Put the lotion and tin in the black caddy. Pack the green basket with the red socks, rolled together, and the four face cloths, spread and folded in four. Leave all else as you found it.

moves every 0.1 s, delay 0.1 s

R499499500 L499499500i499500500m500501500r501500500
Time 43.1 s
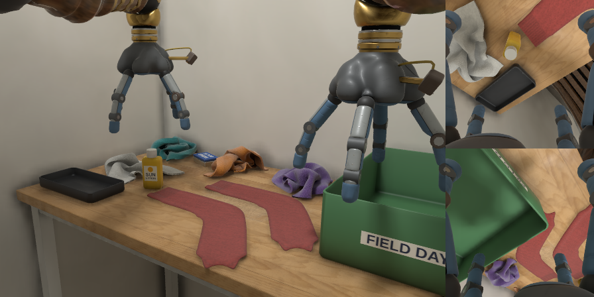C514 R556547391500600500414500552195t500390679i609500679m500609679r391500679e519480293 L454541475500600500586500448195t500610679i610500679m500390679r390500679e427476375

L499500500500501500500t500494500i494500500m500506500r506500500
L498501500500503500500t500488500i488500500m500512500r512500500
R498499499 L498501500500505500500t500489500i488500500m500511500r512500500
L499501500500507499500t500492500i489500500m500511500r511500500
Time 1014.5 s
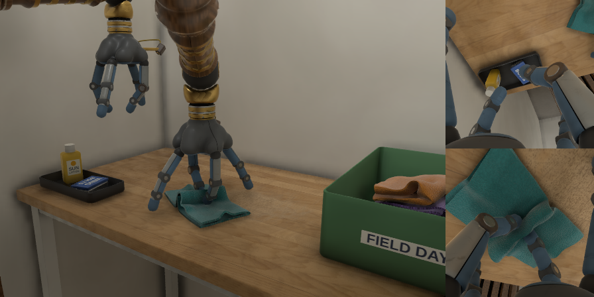C514 R488581452501600500551499414005t500491679i623500674m500516678r379500675e486464359 L436535490500600500599500484037t500512679i616500677m500455678r371500671e371466409

Ri499500500r504500502
hold
Ri499500500
Ri497500501
Ri496500501
Ri496500501
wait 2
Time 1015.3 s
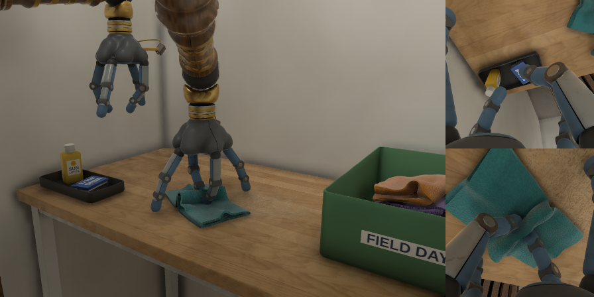C514 R488581452501600500551499414005t500491679i616500677m500516678r384500677e486464359 L436535490500600500599500484037t500512679i616500677m500455678r371500671e371466409

R500500499
R500497499
R500495498
R500493498
R500491499
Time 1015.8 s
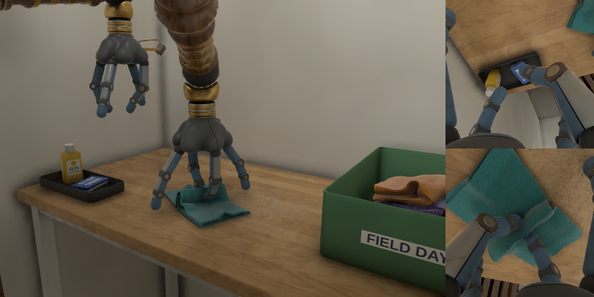C514 R488580452501600500551499414005t500491679i615500677m500516678r384500677e486464359 L436535491500600500599500484037t500512679i616500677m500455678r371500671e371466409

R500489499
R500489498
R500489499
R500489500
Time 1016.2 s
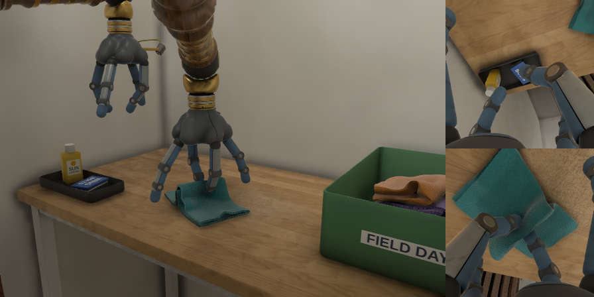C514 R488576452501600500551499414005t500491679i615500677m500515678r384500677e485465356 L436535490500600500599500484037t500512679i616500677m500455678r371500671e371466409

R500490499
R500490499
R500489499
R500489499
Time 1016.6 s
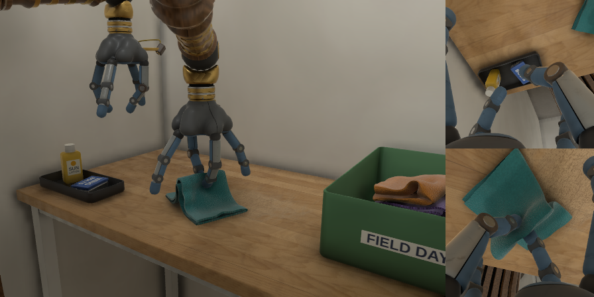C514 R488571452501600500551499414005t500491679i615500677m500515678r384500677e485465354 L436535490500600500599500484037t500512679i616500677m500455678r371500671e371466409

R500490498
R500491499
R500491500
R500493499
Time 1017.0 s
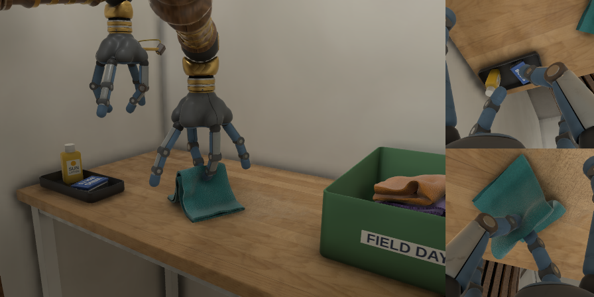C514 R488567452501600500551499414005t500491679i615500677m500515678r384500677e484465353 L436535490500600500599500484037t500512679i616500677m500455678r371500671e371466409

R500495499
hold
hold
hold
hold
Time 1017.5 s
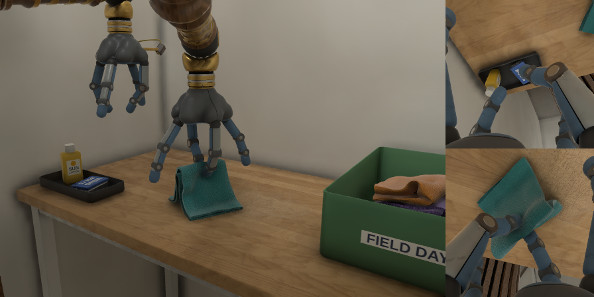C514 R488565452501600500551499414005t500491679i615500677m500515678r384500677e484465352 L436535490500600500599500484037t500512679i616500677m500455678r371500671e371466409

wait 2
Rt500504498i498500500m500496500
Ri491500504
Ri491500503
Ri491500503m500494498
Ri492500503m500493497
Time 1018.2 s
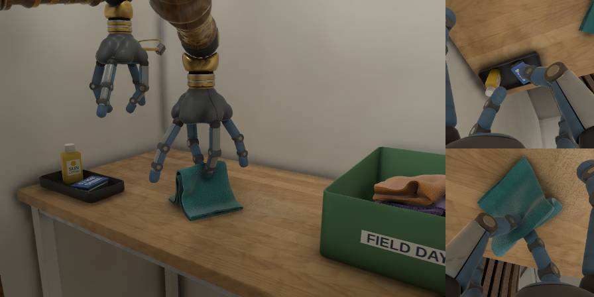C514 R488565452501600500551499414008t500490679i607500680m500517681r384500677e484465352 L436535490500600500599500484037t500512679i616500677m500455678r371500671e371466409

Ri492500502
Rm500493497
hold
Ri496500500
hold
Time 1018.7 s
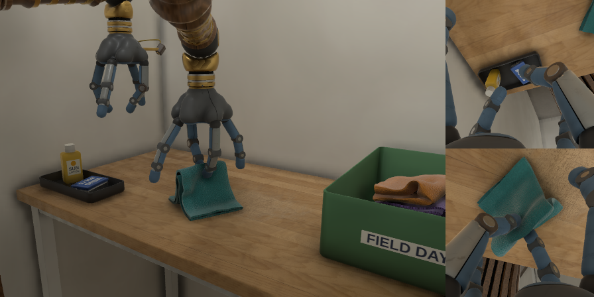C514 R488565452501600500551499414007t500490679i598500682m500517681r384500677e484465352 L436535490500600500599500484037t500512679i616500677m500455678r371500671e371466409

Ri496500500m500492497
Ri496500500
Ri496500500m500492496
R500498499i496500500m500491496
Ri496500500e500507499 L500498499e503507500
Ri496500500e500513497 Le503513500
Ri496500500e499516497 Le504516500
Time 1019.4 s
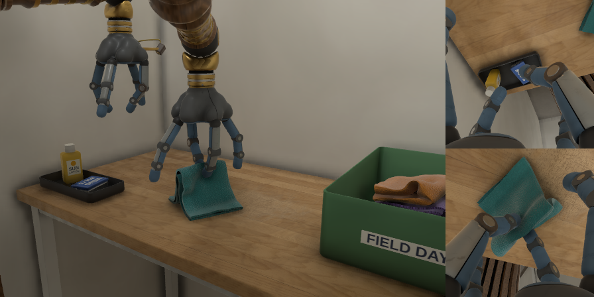C514 R488565453501600500551499414007t500489680i589500682m500516681r384500677e484467352 L436535490500600500599500484037t500512679i616500677m500455678r371500671e371467409

Ri496500500e499517497 Le505517499
Re500518498 Le506518499
Ri497500500e500518498 Le507518499
Re500516499 Le507516499
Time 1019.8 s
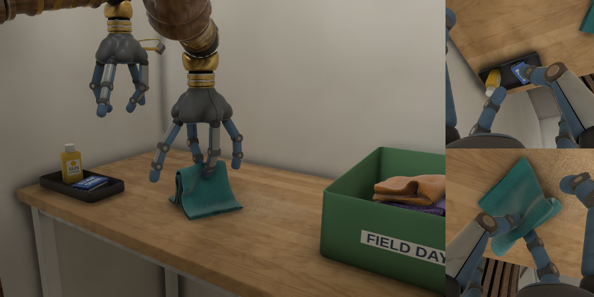C514 R488565452501600500551500414007t500489680i585500682m500515681r384500677e483474350 L436535491500600500599500484037t500512679i616500677m500455678r371500671e371474409

R499500499i497500499e500513500 L500500498e507514499
Re501510501 Le507510499
R500500499i498500499
Ri497500499 L500500499
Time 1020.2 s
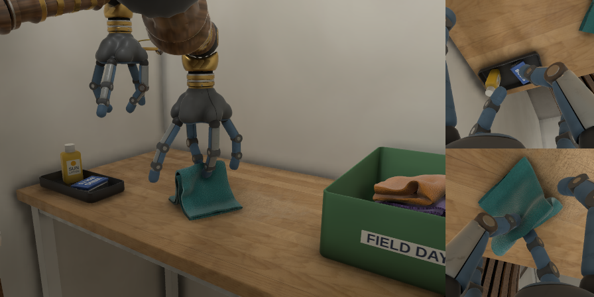C514 R488565452501600500551500414007t500489680i582500681m500515681r384500677e483480349 L436535490500600500599500484037t500512679i616500677m500455678r371500671e372481409

Ri497500499
Ri496500499
Ri496500499
Ri496500499
R500498499i496500499
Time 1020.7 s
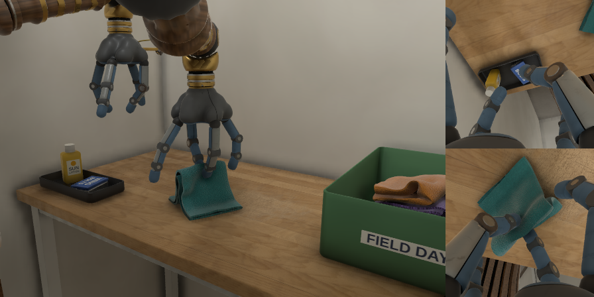C514 R488565452501600500551499414007t500489680i576500680m500515681r384500677e483481349 L436535490500600500599500484037t500512679i616500677m500455678r371500671e373481409

R500494499
R500490499
R500486500
R501484500
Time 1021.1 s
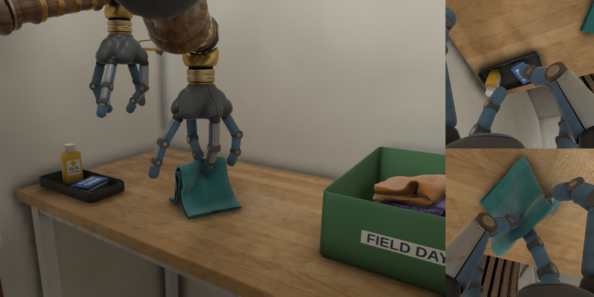C514 R488562453501600500551499414007t500489680i573500679m500515681r384500677e483481349 L436535490500600500599500484037t500512679i616500677m500455678r371500671e373481409

R502482499501500501500
R504482499
R507483499500498500500
R510485498499497500500
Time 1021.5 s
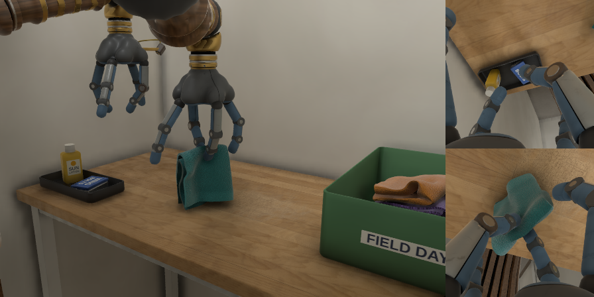C514 R489554453500600501551501414007t500489680i573500679m500515681r384500677e482481348 L436535490500600500599500484037t500512679i616500677m500455678r371500671e373481409

R513487498500497500500
R515489498500496500500
R516490497500496500500
R518491497500496500500
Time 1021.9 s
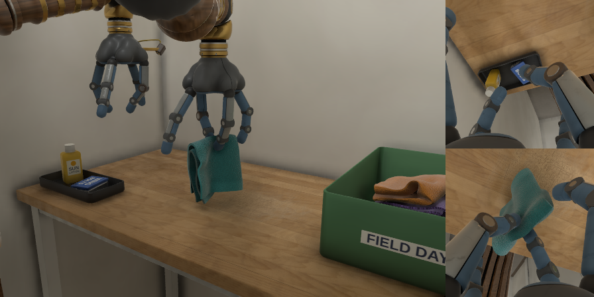C514 R495549452500600501556501417007t500489680i573500679m500515681r384500677e483481348 L436535490500600500599500484037t500512679i616500677m500455678r371500671e373481409

R519491497500495500500
R519491497500495500500
R518491496499495500500
R518491496499495500500
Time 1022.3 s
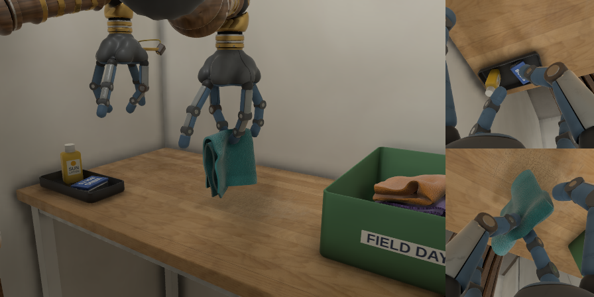C514 R504545451499600501562501422007t500489680i573500679m499515681r384500677e484481348 L436535490500600500599500484037t500512679i616500677m500455678r371500671e373481409

R519490497500495499500
R518491498500495499500
R518492498500496500500
R519492498500496500500
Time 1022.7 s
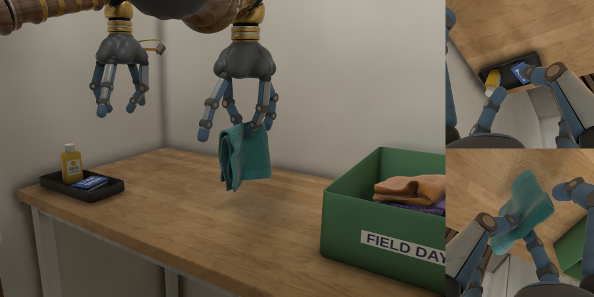C514 R512541451500600500568500427007t500489680i573500679m499515681r384500677e486480350 L436535490500600500599500484037t500512679i616500677m500455678r371500671e373481409

R519493498500496500500
R519495499500497500500
R519496501500497500500
R520497502500497499500
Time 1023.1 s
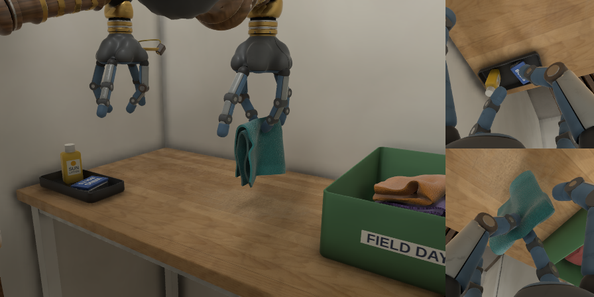C514 R521538451499600500572501431007t500489680i573500679m499515681r384500677e488480351 L436535490500600500599500484037t500512679i616500677m500455678r371500671e373481409

R520498503500498499500
R519498503500498500500
R519498503500498500500
R520498503500498500500
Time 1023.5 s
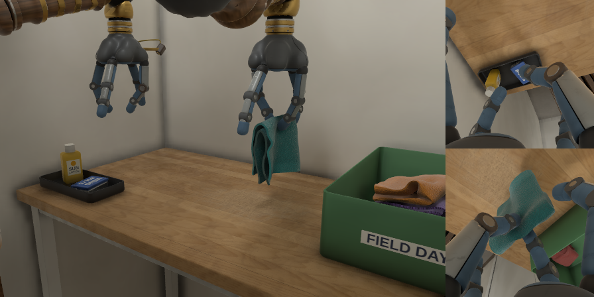C514 R530538452500600500575500434007t500489680i573500679m498515681r384500677e491479355 L436535490500600500599500484037t500512679i616500677m500455678r371500671e373481409

R520498503501498500500
R520498503501498500500
R519499502500498500500
R520499503500497499500
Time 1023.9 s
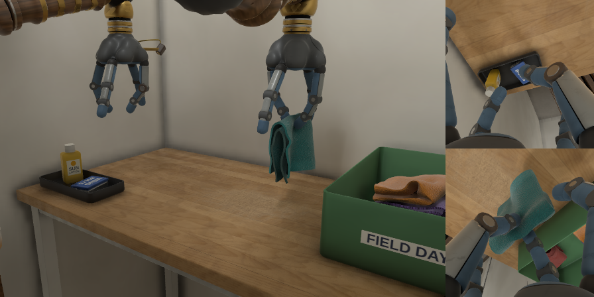C514 R539538454499600500577501436007t500489680i573500679m498515681r384500677e495478359 L436535490500600500599500484037t500512679i616500677m500455678r371500671e373481409

R520498503
R519498503500498500500
R520498503500498500500
R520498503500498500500
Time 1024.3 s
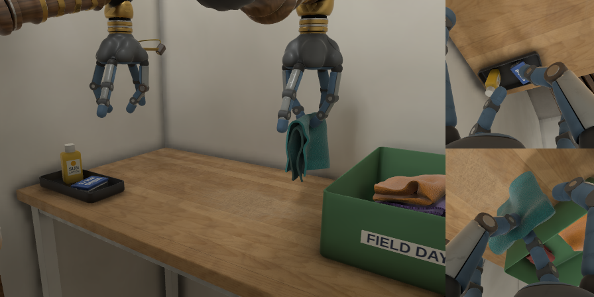C514 R548537456500600500579500439007t500489680i573500679m498515681r384500677e500477363 L436535490500600500599500484037t500512679i616500677m500455678r371500671e373481409

R520498503501498500500
R519498503501498499500
R517498503500498499500
R514498502500498500500
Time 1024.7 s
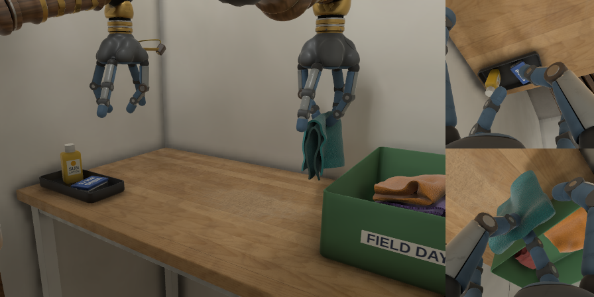C514 R557537458500600500581500441007t500489680i573500679m498515681r384500677e504475367 L436535490500600500599500484037t500512679i616500677m500455678r371500671e372481409

R510499501
R506498500
R503498499
hold
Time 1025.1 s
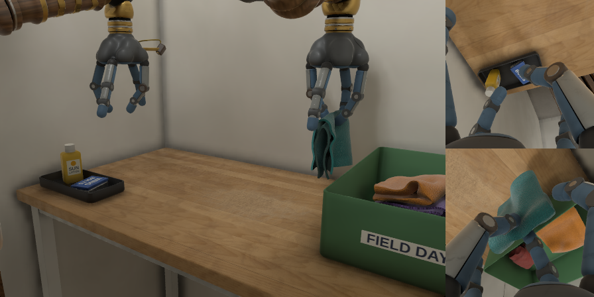C514 R561537459500600500582500443007t500489680i573500679m498515681r384500677e507474369 L436535490500600500599500484037t500512679i616500677m500455678r371500671e372481409

hold
R499499499500499500500
hold
hold
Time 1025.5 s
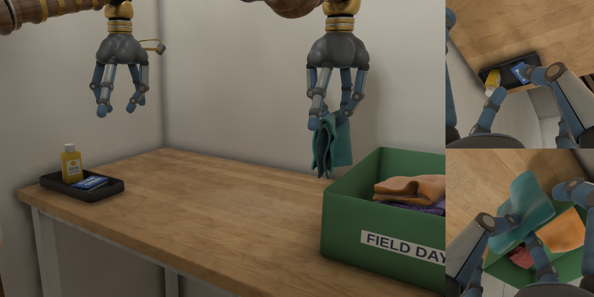C514 R561537459500600500582500443007t500489680i573500679m498515681r384500677e507474369 L436535490500600500599500484037t500512679i616500677m500455678r371500671e372481409

hold
hold
R498499499
hold
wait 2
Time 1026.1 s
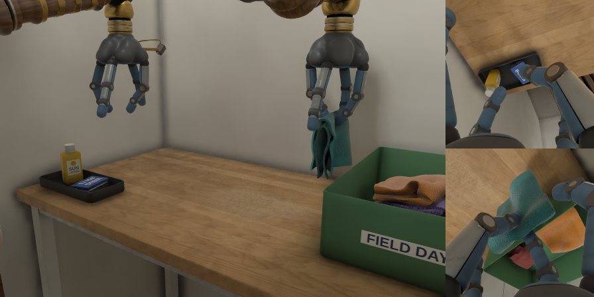C514 R561537459500600500582500443007t500489680i573500679m498515681r384500677e507474369 L436535490500600500599500484037t500512679i616500677m500455678r371500671e372481409

hold
hold
hold
hold
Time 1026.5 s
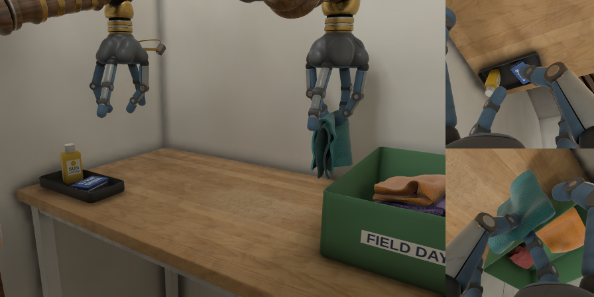C514 R561537459500600500582500443007t500489680i573500679m498515681r384500677e507474369 L436535490500600500599500484037t500512679i616500677m500455678r371500671e372481409

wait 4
R502499498
R505499496
R509499494
R511499493
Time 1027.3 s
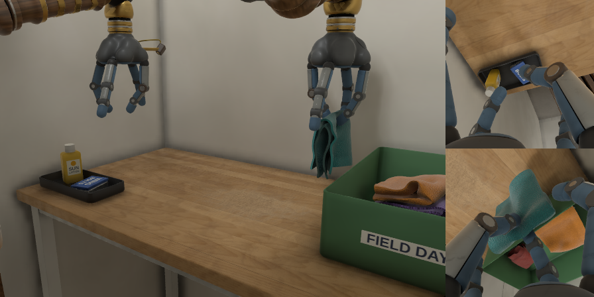C514 R562537458500600500582500443007t500489680i573500679m498515681r384500677e507474369 L436535490500600500599500484037t500512679i616500677m500455678r371500671e372481409

R513499492
R514499491
R515499491
R515499491
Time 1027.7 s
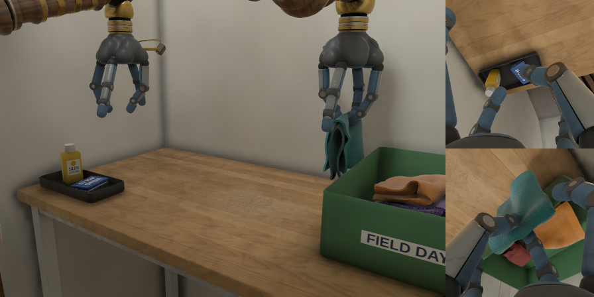C514 R568536455499600500582501443007t500489680i573500679m498515681r384500677e509473369 L436535490500600500599500484037t500512679i616500677m500455678r371500671e372481409

R514498491
R515498491
R515499491
R514500491
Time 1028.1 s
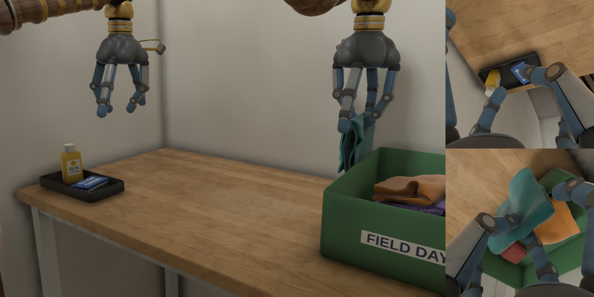C514 R575536451499600500582501443007t500489680i573500679m498515681r384500677e511473368 L436535490500600500599500484037t500512679i616500677m500455678r371500671e372481409

R514501490501500500500
R514502489501500501500
R513503489501500502500
R513504490
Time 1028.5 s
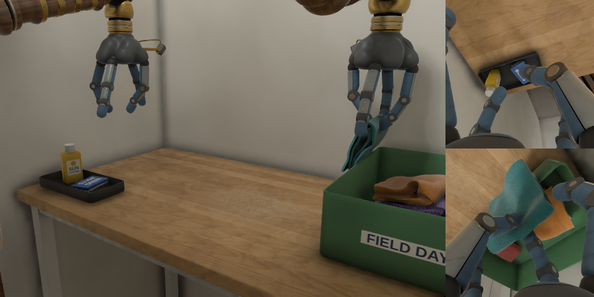C514 R582537447498600501582502443007t500489680i573500679m498515681r384500677e514472368 L436535490500600500599500484037t500512679i616500677m500455678r371500671e372481409

R513505490502500501500
R512505490502500502500
R511506491502500502500
R511508491502500503500
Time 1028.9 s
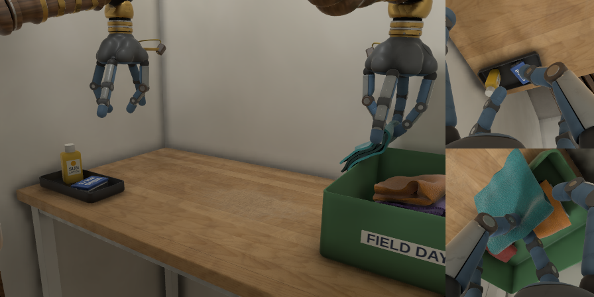C514 R588540443495600503582506443007t500489680i573500679m498515681r384500677e516472367 L436535490500600500599500484037t500512679i616500677m500455678r371500671e372481409

R509509492502500503500
R507508493502500502500
R505506495
R504504496501500501500
